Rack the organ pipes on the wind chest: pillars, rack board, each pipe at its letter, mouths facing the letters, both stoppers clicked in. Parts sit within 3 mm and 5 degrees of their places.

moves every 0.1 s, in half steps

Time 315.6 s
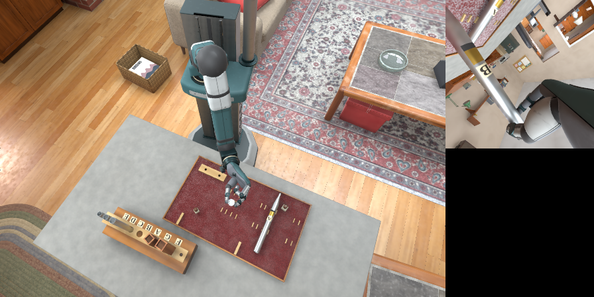C563 R496730314460482410592494461009t516531624i516563626m507545563e483653401

R500466500468504516500
R501468498471506515500
R499470497473506515500
R499478497479506511500
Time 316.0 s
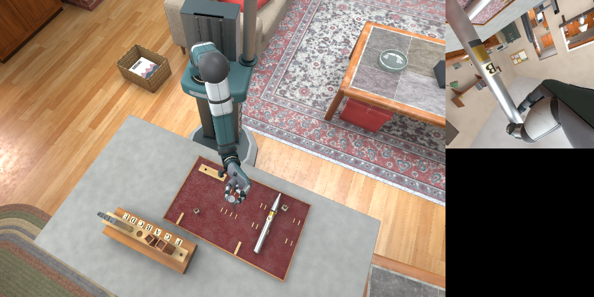C563 R496723314460460418591496458009t516531624i516563626m507545563e484656398

R499484497485504507500
R500490500492502503500
hold
hold
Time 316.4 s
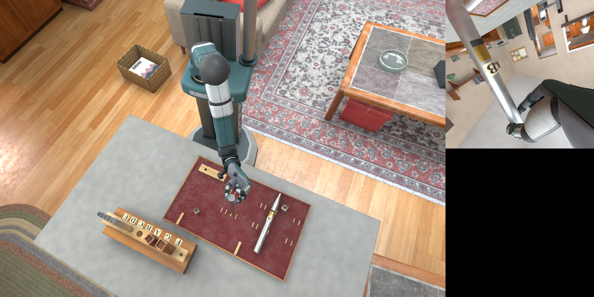C563 R496721314460455420590496457009t516531624i516563626m507545563e484658397

hold
R490492498500502500500
R477482498500504500500
R465470497500506500500
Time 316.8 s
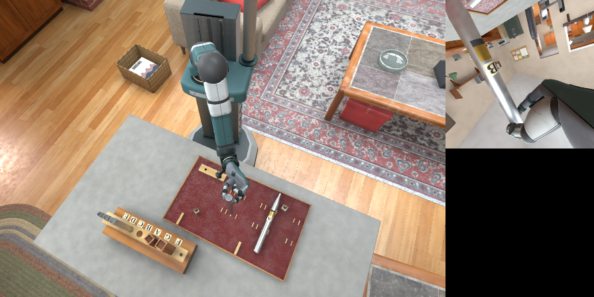C563 R493719314459455421589496455009t516531624i516563626m507545563e483656398

R456462496500508500500
R446454495499510502500
R436450495499514502500
R426444493500514500500
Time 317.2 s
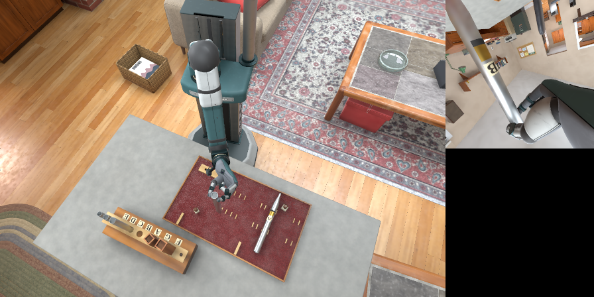C563 R481709313453454425585497448009t516531624i516563626m507545563e477649403

R417444492500516500500
R407456492500518500500
R400472492500520500500
R397482491500520500500
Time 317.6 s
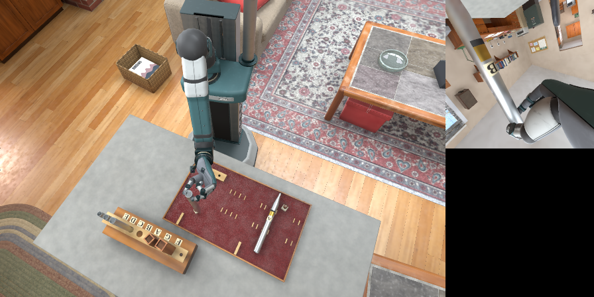C563 R464701311445454431579497439009t516531624i516563626m507545563e470643408

R395488490500520500500
R393490489498520499500
R393492489500520500500
R394492492500520500500
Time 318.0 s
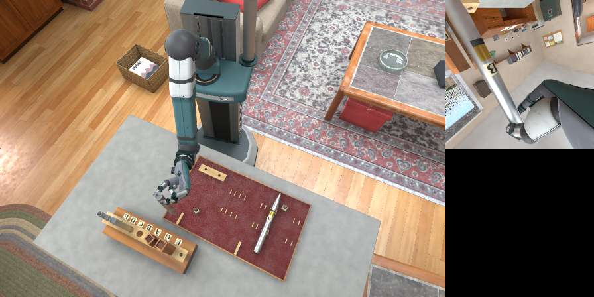C563 R439698309434454441568497427009t516531624i516563626m507545563e462644408

R394490492500520500500
R397492489500518500500
R405494481500516500500
R422498468500512500500
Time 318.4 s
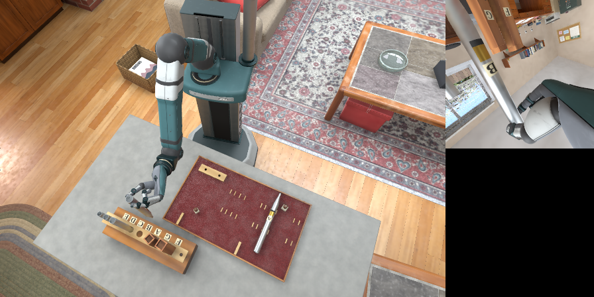C563 R418697306428453449559497419009t516531624i516563626m507545563e454646407

R442502456500508500500
R462504453
R475506458500502500500
R486506465
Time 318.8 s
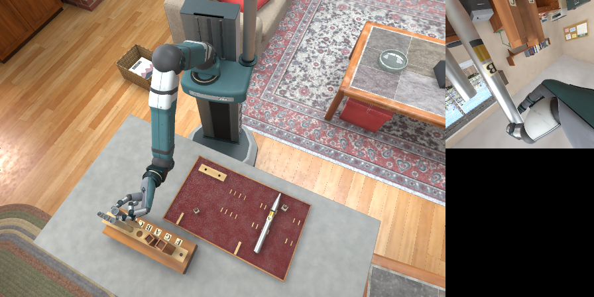C563 R411698298426453452556497417009t516531624i516563626m507545563e450651403

R489508468
R491508473
R493510480
R497506490
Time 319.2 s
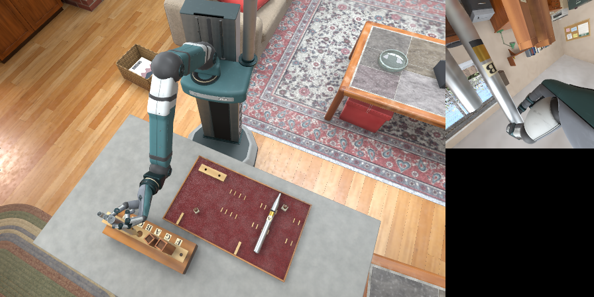C563 R408700292426453452556497417009t516531624i516563626m507545563e449656399

R501504498502500501500
hold
hold
R500498500501498496500
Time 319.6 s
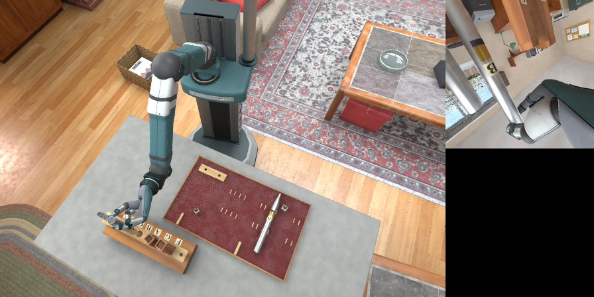C563 R408700292426453452556497417009t516531624i516563626m507545563e449656399

R500498500502498494500
R500502500
R500506500501500498500
R500510500
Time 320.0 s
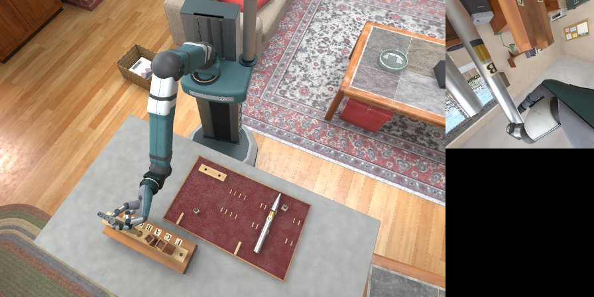C563 R408701292425455451556497418009t516531624i516563626m507545563e449655400

R500510500
R500506500
R500502500
hold
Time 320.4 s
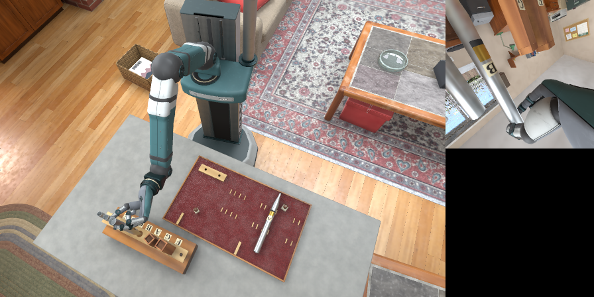C563 R408702292425456451556497418009t516531624i516563626m507545563e449656399

hold
R499516502503500497500t502510497
R499532502507498494500
R501540503508498490500
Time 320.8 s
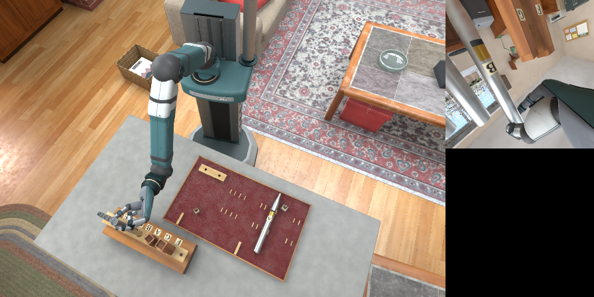C563 R408707292424459449557497418009t517531624i516563626m507545563e448657398

R501540503509496486500
R502536501509496486500
R500530500509498488500
R500518500507498492500
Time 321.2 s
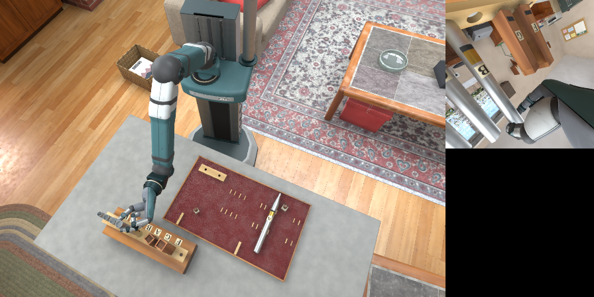C563 R408714292422470445558498419009t517531624i516563626m507545563e448658398

R499508502503500497500
hold
hold
R501506498
